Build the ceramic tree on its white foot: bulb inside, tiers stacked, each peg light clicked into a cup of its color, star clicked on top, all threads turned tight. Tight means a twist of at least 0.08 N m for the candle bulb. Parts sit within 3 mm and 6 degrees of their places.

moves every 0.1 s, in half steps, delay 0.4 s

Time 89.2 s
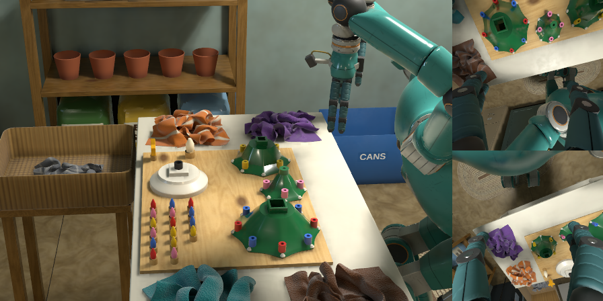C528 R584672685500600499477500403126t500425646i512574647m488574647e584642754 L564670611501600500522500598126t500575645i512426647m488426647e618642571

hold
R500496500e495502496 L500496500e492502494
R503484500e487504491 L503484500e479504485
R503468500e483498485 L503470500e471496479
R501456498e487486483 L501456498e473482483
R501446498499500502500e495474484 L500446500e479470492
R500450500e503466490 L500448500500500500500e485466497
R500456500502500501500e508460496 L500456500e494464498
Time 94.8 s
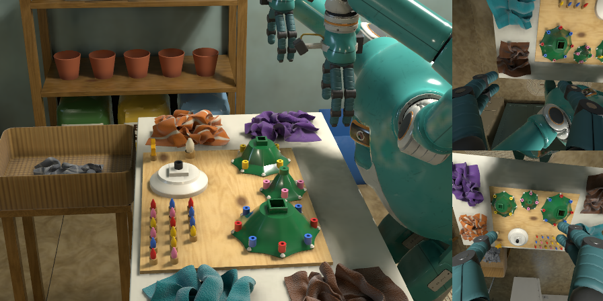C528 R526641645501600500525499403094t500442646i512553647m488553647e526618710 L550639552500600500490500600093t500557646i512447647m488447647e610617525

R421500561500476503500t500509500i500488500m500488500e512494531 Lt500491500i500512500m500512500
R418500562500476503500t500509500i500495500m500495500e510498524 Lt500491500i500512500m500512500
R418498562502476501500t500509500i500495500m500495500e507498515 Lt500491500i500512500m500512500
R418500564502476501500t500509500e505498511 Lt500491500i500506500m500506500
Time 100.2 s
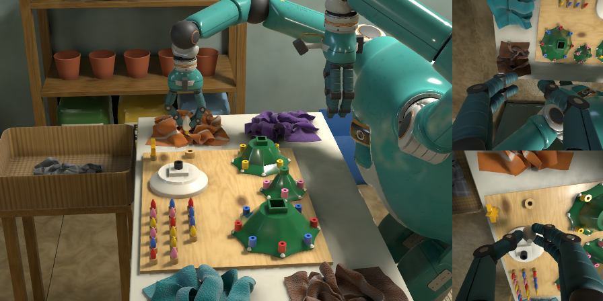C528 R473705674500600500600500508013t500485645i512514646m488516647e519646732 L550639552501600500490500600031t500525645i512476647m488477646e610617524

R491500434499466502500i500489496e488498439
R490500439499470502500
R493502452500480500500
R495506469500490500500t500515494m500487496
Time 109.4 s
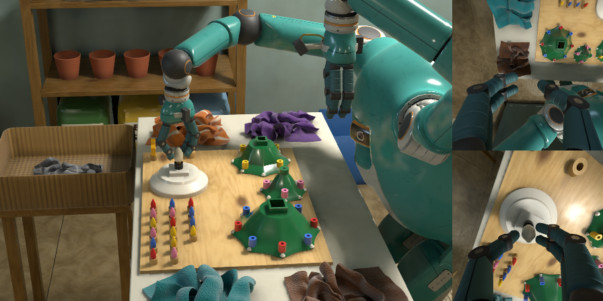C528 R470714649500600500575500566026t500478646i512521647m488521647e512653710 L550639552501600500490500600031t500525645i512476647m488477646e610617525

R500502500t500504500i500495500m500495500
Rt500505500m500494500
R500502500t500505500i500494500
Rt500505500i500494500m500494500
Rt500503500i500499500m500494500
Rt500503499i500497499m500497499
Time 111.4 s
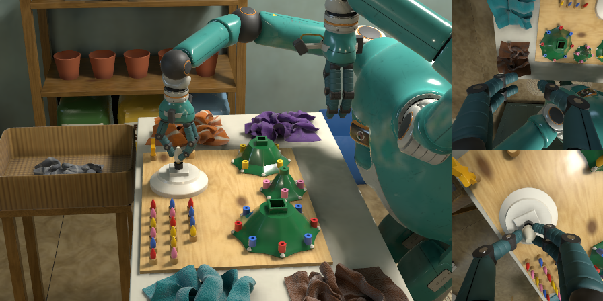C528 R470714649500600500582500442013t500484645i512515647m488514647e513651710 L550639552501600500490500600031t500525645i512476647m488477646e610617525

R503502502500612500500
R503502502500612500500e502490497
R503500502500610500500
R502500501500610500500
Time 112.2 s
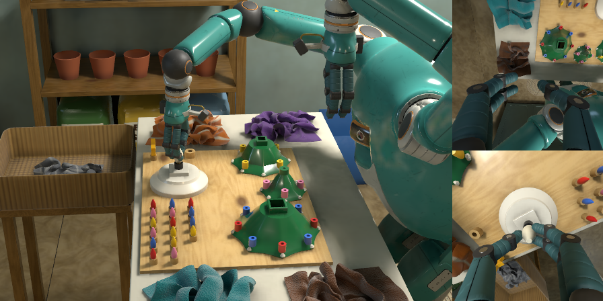C528 R470714650500600500446500416013t500485645i512515647m488514647e513647710 L550639552501600500490500600031t500525645i512476647m488477646e610617525

R502502501500612500500
R502502501500610500500e501488491
R502502501500610500500
R502502501500612500500e504482491
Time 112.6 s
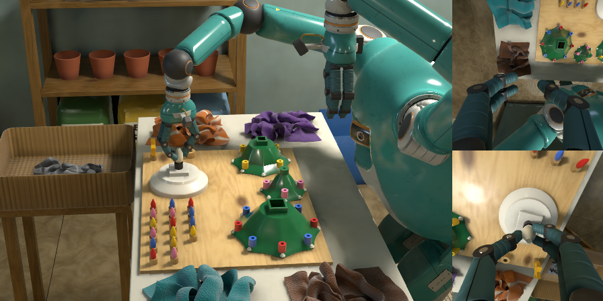C528 R471714649500600500402500481013t500485645i512515647m488514647e514644709 L550639552501600500490500600031t500525645i512476647m488477646e610617525

R500502500501610498500
R500502500501610498500
R500502503500610500500e504484491
R500502503500608500500
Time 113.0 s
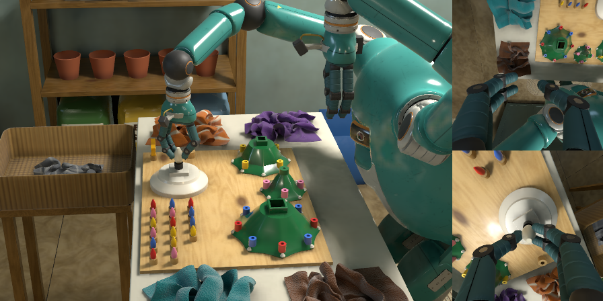C528 R471715649499600500419500558013t500484645i512515647m488513646e515641707 L550639552501600500490500600031t500525645i512476647m488477646e610617525

R500502503500592500500
R500502503500568500500
R500502503500538500500
hold
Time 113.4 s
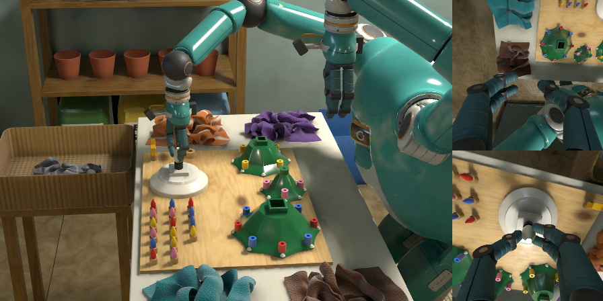C528 R470715649500600500486500599013t500484645i512515647m488513646e516638705 L550639552501600500490500600031t500525645i512476647m488477646e610617525

hold
hold
R500500503t500508497i500493498m500494498
Rt500499500i500499500m500499500
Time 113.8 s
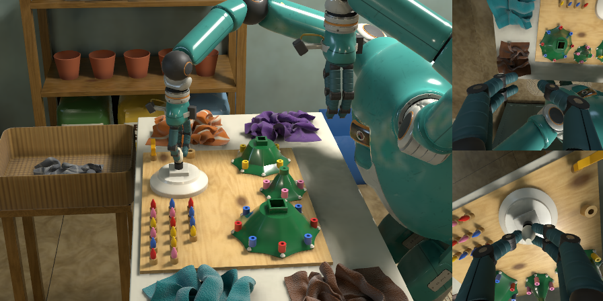C528 R470715649500600499528501596013t500484645i512514647m488513646e516637704 L550639552501600500490500600031t500525645i512476647m488477646e610617525

Rt500499500i500502500m500502500
R502500501500494500500t500498500i500503500m500503500
R500500500500474500500t500498500i500504500m500504500e502498501
R500500500501450498500t500496500i500506500m500506500
R503500500501422498500t500496500i500504500
R503500500500400500500m500504500e495512506
R502500501500390500500t500500499
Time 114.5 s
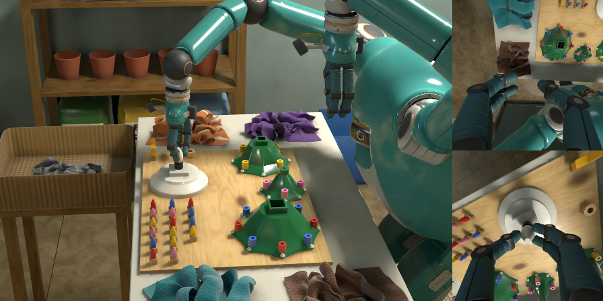C528 R470715649500600500521500598019t500480646i512517647m488516646e516637705 L550639552501600500490500600031t500525645i512476647m488477646e610617525

R502498501500388500500t500501500
R502500501500390500500e498512513
R500500503500390500500
R499500502500388500500
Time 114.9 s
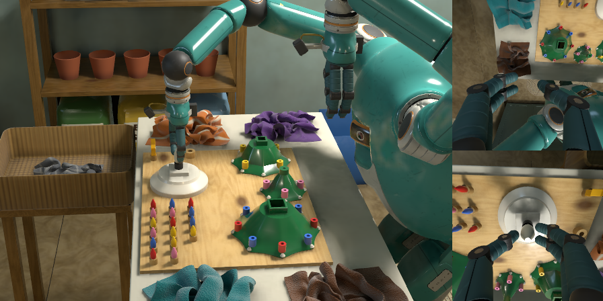C528 R471714649500600500455500589027t500477646i512521647m488521647e515640706 L550639552501600500490500600031t500525645i512476647m488477646e610617525

R499502502501388498500e496516505
R499500502500390500500
R500500500500390500500e499506504
R499498502500390500500
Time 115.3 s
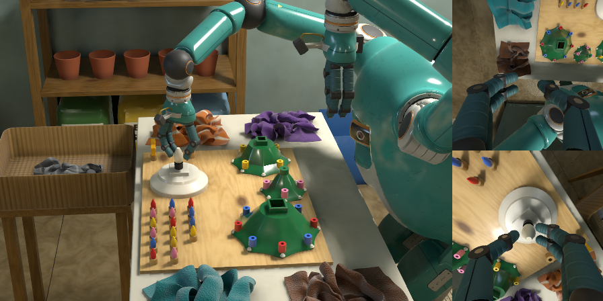C528 R471714650500600500404500528026t500478646i512521647m488521647e514643708 L551639552501600500490500600031t500525645i512476647m488477646e610616525

R497500500501388498500
R497500500501388498500e498516503
R498500499500390500500
R498500499500390500500e497510500
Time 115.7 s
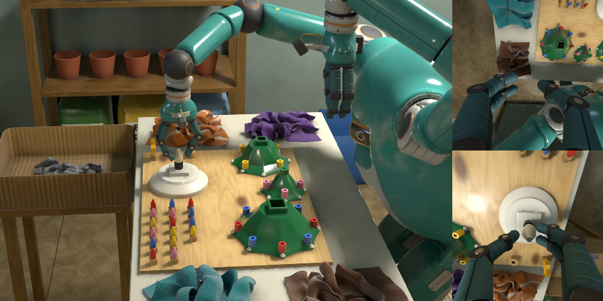C528 R471714650500600500413500450026t500478646i512521647m488521647e514645709 L550639552501600500490500600031t500525645i512476647m488477646e610617525

R498500499500390500500
R498500499500388500500e498504499
R498502499500388500500
R498500499500390500500
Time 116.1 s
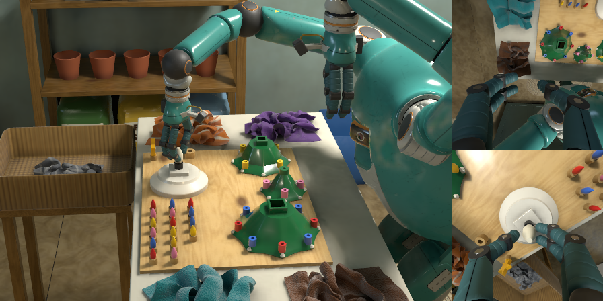C528 R470714650500600500477500403026t500478646i512521647m488521647e513648710 L550639552501600500490500600031t500525645i512476647m488477646e610617525

R498502499500390500500
R500498497502388501500e498506496
R500500497502388501500
R500500497500390500500e498504496
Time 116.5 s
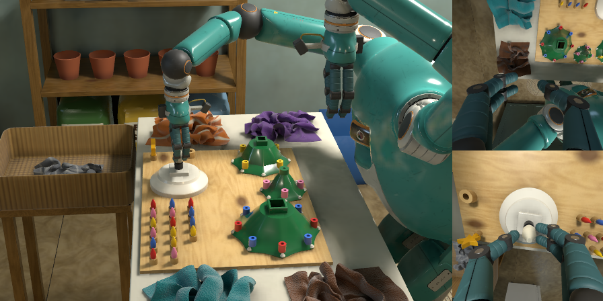C528 R470715650500600500555500417026t500478646i512521647m488521647e513651710 L550639552501600500490500600031t500525645i512476647m488477646e610617525

R501502498500390500500
R501498498500390500500
R501498498500392500500e498506499
R501500498500410500500
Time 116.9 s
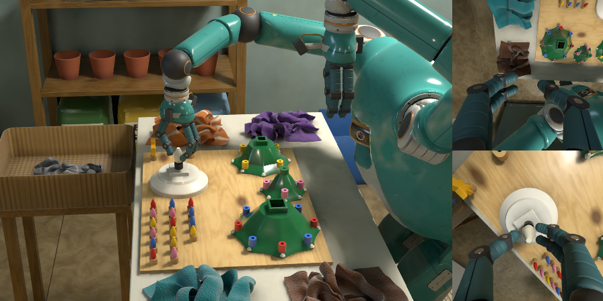C528 R470715649500600500596500474026t500478646i512521647m488521647e512652710 L551639552501600500490500600031t500525645i512476647m488477646e610617525

R501500498500432500500
R500502500500462500500
hold
R500500500500498500500
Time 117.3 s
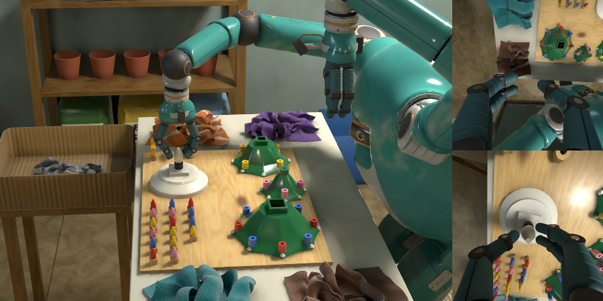C528 R470714649500600500583500555026t500478646i512521647m488521647e512654710 L550639552501600500490500600031t500525645i512476647m488477646e610616525

hold
Rt500505500i500495500m500496500
Rt500506500i500494500m500495500
R500502500m500495500
